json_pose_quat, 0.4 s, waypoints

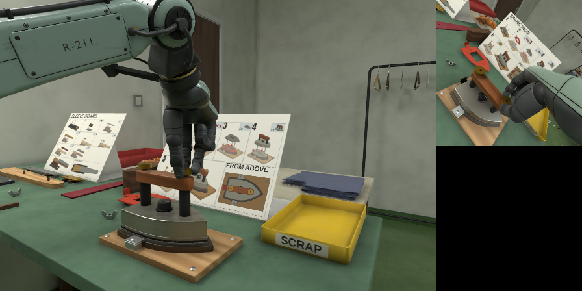R 604 -169 1005, 0 0 -100, 98 18 0, 15, tips 26 37 148, 32 75 151, 7 67 148, -13 52 67. Base. Camera 165 -450 1108, 89 44 -12, 44 -90 0
{"arm": {"position": [0.604, -0.169, 1.005], "rotation": [0.003, 0.640, 0.769, 0.000], "gripper": 0.015, "thumb": [0.026, 0.037, 0.148], "index": [0.032, 0.075, 0.151], "middle": [0.007, 0.067, 0.148], "ring": [-0.013, 0.052, 0.067]}, "base": [0.000, 0.000, 0.000]}

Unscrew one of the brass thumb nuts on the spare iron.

{"arm": {"position": [0.603, -0.166, 1.005], "rotation": [0.000, 0.620, 0.784, -0.001], "gripper": 0.001, "thumb": [0.018, 0.062, 0.139], "index": [0.028, 0.056, 0.144], "middle": [0.008, 0.060, 0.145], "ring": [-0.013, 0.051, 0.067]}}
